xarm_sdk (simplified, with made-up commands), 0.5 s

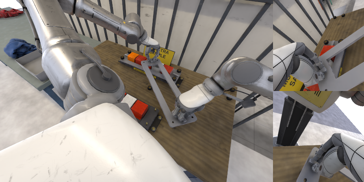R 357 140 982, 0 0 -100, -96 29 0, 7, tips 16 36 134, 25 58 136, 7 59 135, -11 47 60. L 476 513 981, 1 0 -100, -96 29 -1, 7, tips 17 -38 134, 26 -61 135, 8 -61 135, -11 -47 60. Base. Head 58 52. Camera 94 68 1401, 32 53 -79, 85 -52 0
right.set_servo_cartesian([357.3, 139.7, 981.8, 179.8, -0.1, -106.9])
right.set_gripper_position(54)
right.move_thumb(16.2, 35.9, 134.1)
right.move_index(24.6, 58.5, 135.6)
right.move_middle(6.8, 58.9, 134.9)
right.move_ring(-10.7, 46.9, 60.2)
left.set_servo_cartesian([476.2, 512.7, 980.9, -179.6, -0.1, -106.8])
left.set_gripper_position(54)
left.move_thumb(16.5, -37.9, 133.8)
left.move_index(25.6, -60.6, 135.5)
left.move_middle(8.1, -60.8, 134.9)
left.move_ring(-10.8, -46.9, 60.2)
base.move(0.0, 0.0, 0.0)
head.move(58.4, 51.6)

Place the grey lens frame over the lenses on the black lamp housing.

right.set_servo_cartesian([371.7, 180.2, 980.9, 179.8, 0.1, -89.1])
right.set_gripper_position(0)
right.move_thumb(18.1, 70.9, 119.1)
right.move_index(21.5, 39.6, 126.7)
right.move_middle(5.6, 45.0, 127.3)
right.move_ring(-10.7, 46.2, 60.5)
left.set_servo_cartesian([371.7, 571.3, 980.5, -180.1, 0.0, -89.4])
left.set_gripper_position(0)
left.move_thumb(20.4, -70.7, 118.9)
left.move_index(21.9, -42.8, 127.6)
left.move_middle(5.8, -45.2, 126.6)
left.move_ring(-10.8, -46.2, 60.6)
base.move(-0.1, 0.1, 0.0)
